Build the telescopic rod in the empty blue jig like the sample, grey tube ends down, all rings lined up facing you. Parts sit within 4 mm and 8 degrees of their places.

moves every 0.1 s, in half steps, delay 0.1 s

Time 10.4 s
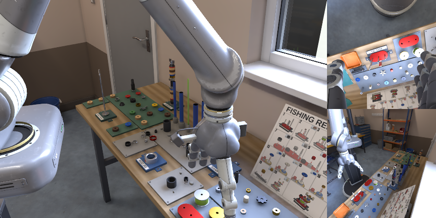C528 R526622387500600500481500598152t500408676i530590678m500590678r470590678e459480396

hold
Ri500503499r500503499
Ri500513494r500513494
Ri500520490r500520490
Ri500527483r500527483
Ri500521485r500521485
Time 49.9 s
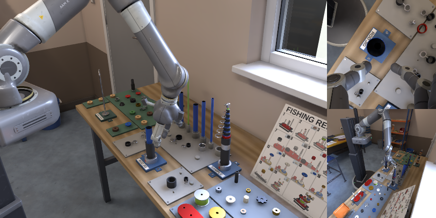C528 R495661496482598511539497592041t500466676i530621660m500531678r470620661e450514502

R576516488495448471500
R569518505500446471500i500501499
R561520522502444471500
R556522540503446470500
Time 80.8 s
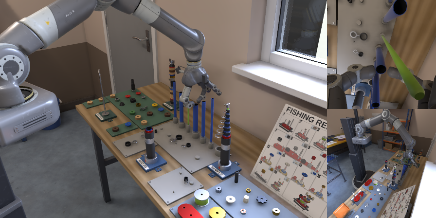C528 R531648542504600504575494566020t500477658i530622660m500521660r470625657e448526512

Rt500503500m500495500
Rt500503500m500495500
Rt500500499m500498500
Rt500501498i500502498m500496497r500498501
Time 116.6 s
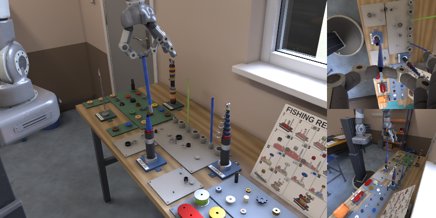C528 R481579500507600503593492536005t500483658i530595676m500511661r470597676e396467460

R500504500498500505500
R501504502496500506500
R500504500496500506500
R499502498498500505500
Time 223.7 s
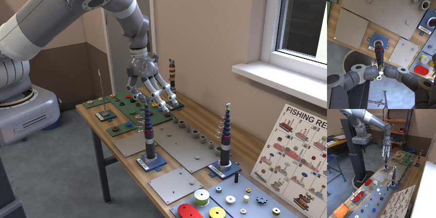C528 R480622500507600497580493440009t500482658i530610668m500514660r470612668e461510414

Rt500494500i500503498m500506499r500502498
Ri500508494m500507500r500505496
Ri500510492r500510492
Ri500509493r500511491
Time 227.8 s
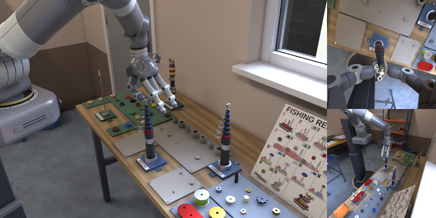C528 R480622500507600497573493432022t500476657i530614665m500522660r470616664e460508416

R500540500501504502500i500506495r500504496
R502544499501506502500r500502498
R500544500501506502500r500502499
R499544498501504502500
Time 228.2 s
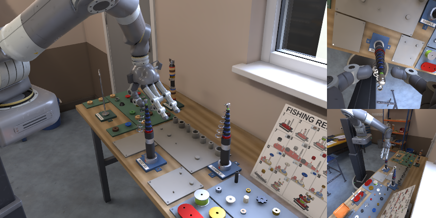C528 R481630500505600497571494430035t500470658i530624658m500528660r470623657e464513417

R502542499501504502500e520530504
R500542500501504502500e520532506
R500534500e513522505
R500514500500502500500e505510502
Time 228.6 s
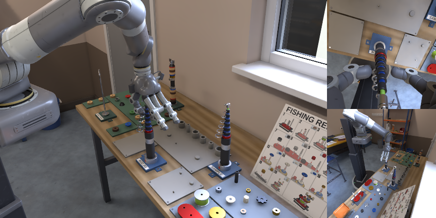C528 R480641500503600497569496428036t500469658i530624657m500529660r470625657e469520418

hold
hold
R500500500
hold
R498500501
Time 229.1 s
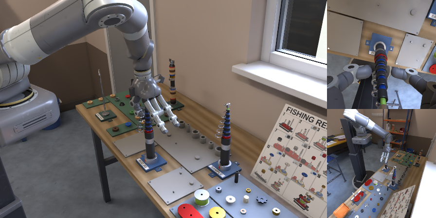C528 R480642500503600497568495427036t500469658i530624657m500529660r470625657e469521418

Rt500506500m500495500
hold
Rm500495500
Rt500503500m500495500
Rt500502500m500495500
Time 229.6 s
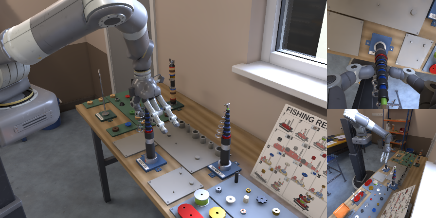C528 R480642500503600497568495427025t500475658i530624657m500523660r470625657e469521418

Rt500503499m500495500
Rt500504499m500495500
Rm500499500
Rt500500499m500498498
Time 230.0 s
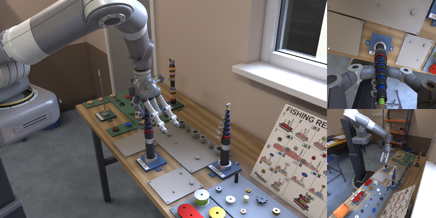C528 R480642500503600497568495427019t500477658i530624657m500519660r470625657e469521418

Rt500501498i500495504m500495497r500497503
Rt500503498i500493506m500492496r500492507
Ri500492506r500491508
Rt500505499i500492506m500493498r500491507
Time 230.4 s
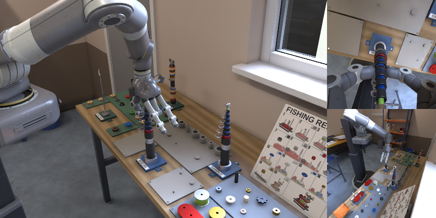C528 R480642500503600497568495427018t500477657i530618663m500517659r470618663e469521418

Ri500492506r500491506
Ri500492505r500493505
Rt500504498i500492505m500492497r500492505
Ri500492505r500492505
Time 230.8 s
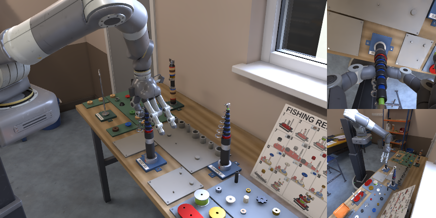C528 R480642500503600497568495427017t500477658i530609669m500518660r470610669e469521418

R500500500500494500500i500492505m500492496r500495503
R500500500500482500500i500492504r500496502
R500500500500480500500i500494503r500497502
Ri500495502r500497501
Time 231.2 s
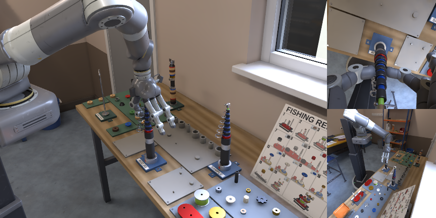C528 R480642500503600497574496433017t500477658i530599674m500517660r470602673e469521418

hold
R500500500
Ri500498501r500496502
hold
hold
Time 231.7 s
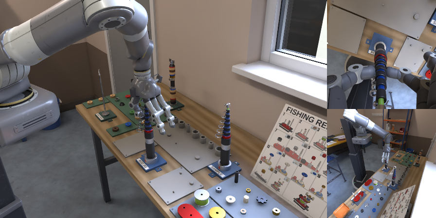C528 R480642500503600497576496435017t500477658i530595676m500517660r470597675e469522418

R500498500500498500500t500502499m500496498r500499500
Rt500501500i500501499m500499500r500503499
Rt500499500m500501500
Rt500497500m500503500r500502499
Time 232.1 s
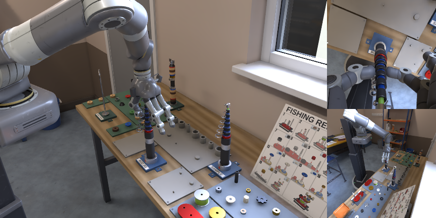C528 R480642500503600497576496435019t500476658i530595676m500519660r470599675e469522417

Rt500496500m500504500
Rt500492500i500509496m500509500r500507496
Rt500494500i500515492m500508500r500516491
Ri500521488r500516490
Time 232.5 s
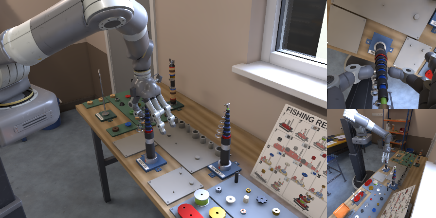C528 R480642500503600497576496435031t500471658i530600673m500525660r470603673e469522417

Ri500518488r500512491
Rt500503500i500514489m500499500r500511490
R500488500499506498500t500505500m500497499r500511491
R500472500499516498500t500506499i500503498m500494498r500507494
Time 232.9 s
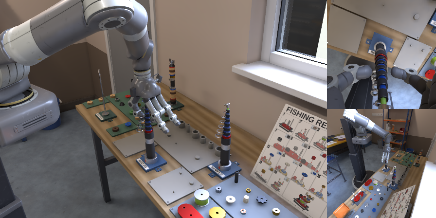C528 R480641500504600497576495435034t500470658i530619662m500528660r470616664e469522417

R500462500500522500500t500501500i500505496m500498499r500506494e483470501
R500462500500524500500t500501499i500502498m500497499r500501499e483470501
R502472499500518500500t500499501i500503497m500501501r500503497e486476504
R500488500i500503497e495490503
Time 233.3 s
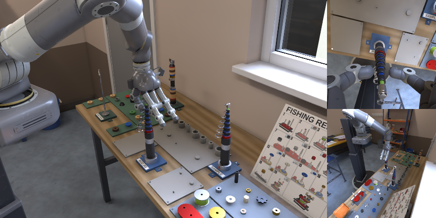C528 R481633500504600496563495423027t500473657i530621660m500524659r470623658e465514418

Rm500502501
Rt500499500
hold
Ri500504496
R499500503t500501500i500503497m500499500
Rt500505500m500495500
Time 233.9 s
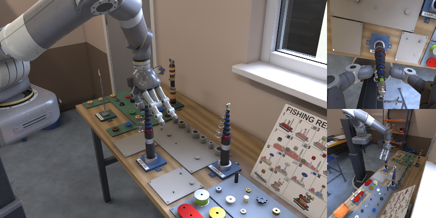C528 R480633500504600496563495423030t500472658i530622660m500526660r470624657e465514418

hold
Rt500504500m500495500
Rt500503500m500495500
Rt500503500m500495500
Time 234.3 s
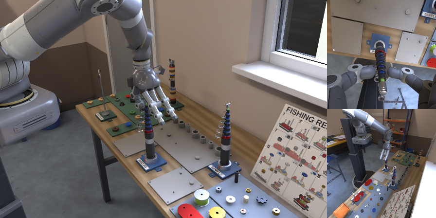C528 R480633500504600496563495423021t500477658i530621660m500521660r470624657e465514418

Rt500503500m500495500
Rt500504500m500495500
Rt500501500m500500501
Rt500501499i500503497m500498499r500499501
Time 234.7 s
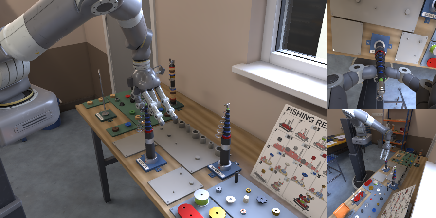C528 R480633500504600496563495423013t500479658i530621660m500516660r470624657e465514418

Rt500502498i500500499m500495497r500496504
Rt500503497i500496503m500492495r500493506
Ri500494505m500493496r500492506
Rt500505498i500495504m500492497r500492506
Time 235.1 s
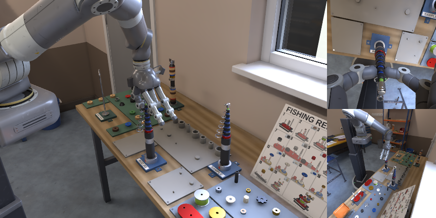C528 R480633500504600496563495423012t500480658i530616664m500515659r470621660e465514418

Ri500496503m500493497r500492506
Rr500492505
Ri500497502r500492505
Rr500492505
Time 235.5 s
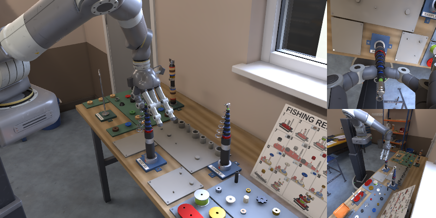C528 R480633500504600496563495423011t500480657i530610669m500514659r470609668e465514418

R500500500498492501500r500492505
R500500500500478500500t500504498i500499500r500492504
R500500500500468500500i500499501r500492504
R499500498500466500500i500497502r500494503
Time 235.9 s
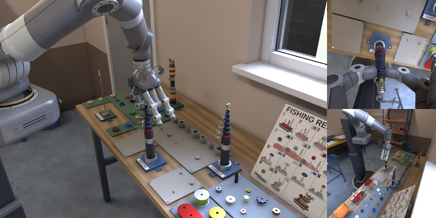C528 R480633500504600496569495428011t500480657i530608670m500514659r470601673e466515418

R500500500500476500500i500496502e505516487
Ri500499501
Ri500499500
R498500501500500500500i500498501
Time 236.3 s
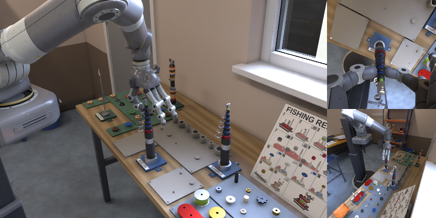C528 R481633500504600497581495441011t500480657i530605672m500514659r470595676e466517415

Ri500499500
Ri500497501
hold
R500498500t500502499i500499501m500497498
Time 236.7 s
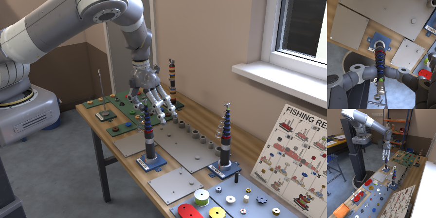C528 R480633500504600497581495441011t500480657i530602673m500514659r470595676e466517416

Rt500499500i500502499m500500501
Rt500498500m500501500
Rt500497500m500502500
Rt500496500m500504499
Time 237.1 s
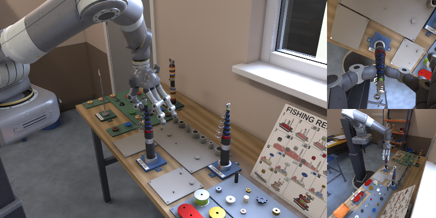C528 R480633500504600497581495441014t500479658i530602673m500516660r470595676e466517416

Rt500492500i500508496m500509500r500510495
Rt500495500i500514491r500517491
Ri500513491r500520488
Ri500510492r500516489
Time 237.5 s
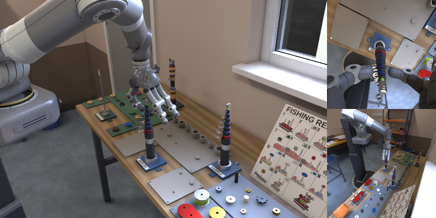C528 R480633500504600497581495441028t500473657i530613667m500524660r470608670e466517416

Ri500509492m500501500r500512491
Ri500508493r500508493
Rt500506501m500495500r500506495
hold
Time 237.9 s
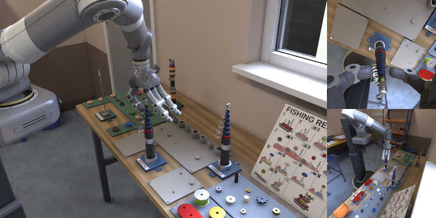C528 R480633500504600497581495441030t500472657i530620662m500525660r470622660e466517416

Rt500505500m500495500
Rt500503500m500495500
Rt500503500i500503497m500495500
Rt500503500m500495500
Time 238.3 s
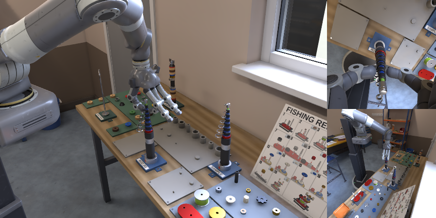C528 R480633500504600497581495441016t500478658i530622660m500518660r470625657e466517416

Rt500504500m500495500
Rt500500499m500499499
R498502501t500501498i500502498m500497498r500499501
Rt500502497i500499501m500494496r500495504
R500500500t500504497i500495504m500493496r500491507
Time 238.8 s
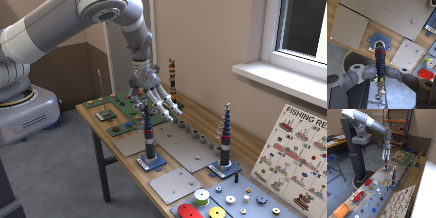C528 R480633500504600497581495441013t500479658i530621661m500516660r470624657e466517416

Rt500504498i500493506r500492506
Ri500492506m500493498r500492506
Rt500504499i500493505r500492505
Ri500496503r500492505
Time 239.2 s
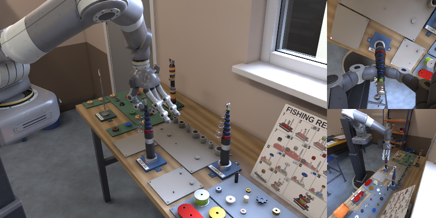C528 R480633500504600497581495441011t500480657i530613667m500515659r470615665e466517416

R500500500500504500500i500499501m500493497r500492505
R500500500500514500500r500492505
R498500501500522500500m500493496r500492505
R498500501500524500500r500492504
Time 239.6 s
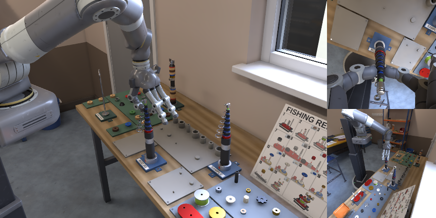C528 R480633500504600497576495436011t500480657i530608670m500514660r470603672e466516417

R500500500500520500500
R500500500500510500500r500496502e499500503
R500500500e502504499
Re502502499
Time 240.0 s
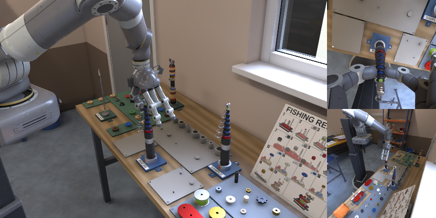C528 R480633500504600496568495427011t500480657i530608670m500514660r470597676e466515418

hold
hold
Rm500494497r500499500
R500498500t500502499m500497499
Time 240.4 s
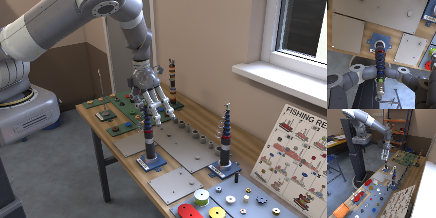C528 R480633500504600496568495427011t500480657i530608670m500514659r470596676e466515418

Rt500499500m500501500r500501500
Rt500498500m500502500r500501500
Rt500497500m500503500
Rt500496500m500503500
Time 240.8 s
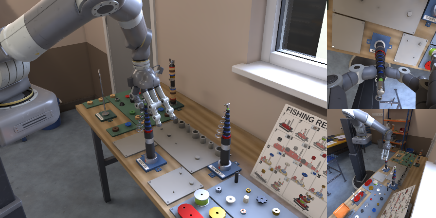C528 R480633500504600496568495427015t500478658i530608670m500516660r470596676e466515418

Rt500492500i500507495m500509500r500512494
Rt500495500i500508494r500517490
Ri500508494r500516490
Ri500508494r500513491
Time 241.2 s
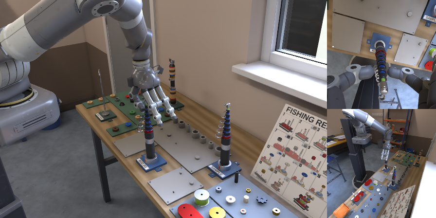C528 R480633500504600496568495427027t500473657i530613667m500523660r470606671e466515418

Rt500501500i500508493m500499500r500512490
R500482500t500493501i500506494m500508500r500509492
R500454500t500488506m500516510
R496430497t500482516i500505496m500522518e468460489
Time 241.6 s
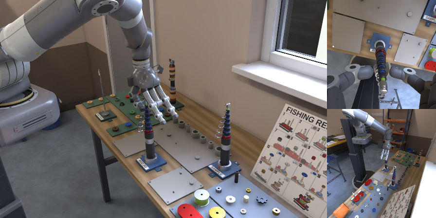C528 R480631500504600496568495427032t500471657i530619662m500526660r470619662e465513418

R493416494t500475516m500520513r500508493e459456484
R471412481t500476511m500519507e443446472
R436414464i500504496r500505496e421438455
R417420451e410442445
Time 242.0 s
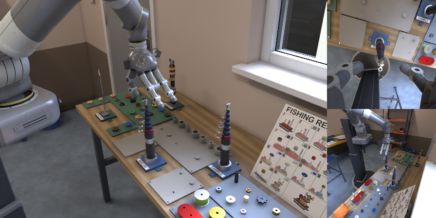C528 R478614498504600497568495427084t500446674i530622659m500553677r470624658e455503413

R414430448i500503497e409456443
R429454458i500504496e430474454
R451482470m500501500e459490469
R474498483e482498486
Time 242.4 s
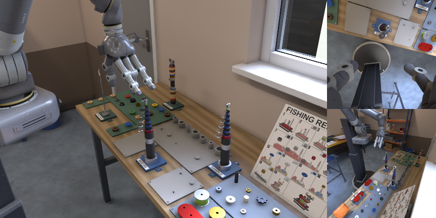C528 R460599488505600497568494427099t500438676i530622660m500560678r470625657e436493401

R490502494e496502495
Re503502501
R500500500
hold
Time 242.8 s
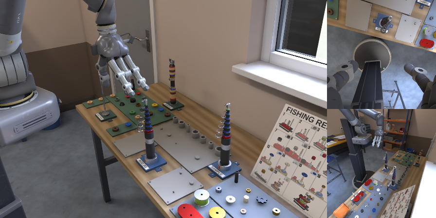C528 R457599486504600496568495427099t500438676i530622660m500560678r470625657e433493399

hold
hold
hold
hold
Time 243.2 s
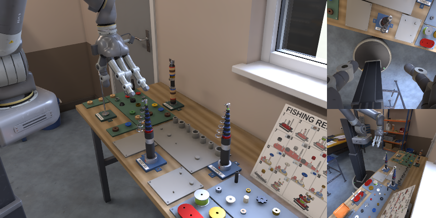C528 R457599486504600496568495427099t500438676i530622660m500560678r470625657e434493399

hold
hold
hold
hold
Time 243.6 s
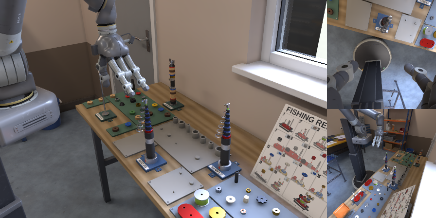C528 R457599486504600496568495427099t500438676i530622660m500560678r470625657e434493399

done
